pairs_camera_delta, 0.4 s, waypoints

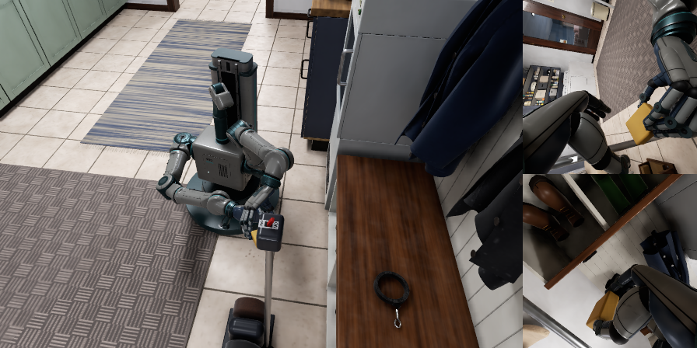R -5 205 1173, 29 55 -78, 96 -21 21, 44, tips 15 13 123, 21 73 123, 4 73 124, -12 63 120, -27 64 108. L -2 170 1096, 23 96 13, 94 -26 24, 78, tips 15 -1 122, 21 -94 122, 4 -94 123, -12 -95 120, -28 -92 103. Camera 1521, 0 -70 -72

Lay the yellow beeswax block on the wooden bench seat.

R: position x=+0 y=-2 z=-3 rotation rx=-0.2 ry=-0.1 rz=-0.1 grip=-15 thumb thumb_x=+0 thumb_y=+23 thumb_z=-7 index index_x=+0 index_y=-19 index_z=-3 middle middle_x=+0 middle_y=-12 middle_z=-3 ring ring_x=+0 ring_y=+0 ring_z=+0 | L: position x=+6 y=-1 z=+18 rotation rx=+2.9 ry=+0.5 rz=+1.5 grip=+1 thumb thumb_x=+0 thumb_y=+0 thumb_z=+0 index index_x=+0 index_y=+0 index_z=+0 middle middle_x=+0 middle_y=+0 middle_z=+0 ring ring_x=+0 ring_y=+0 ring_z=+0
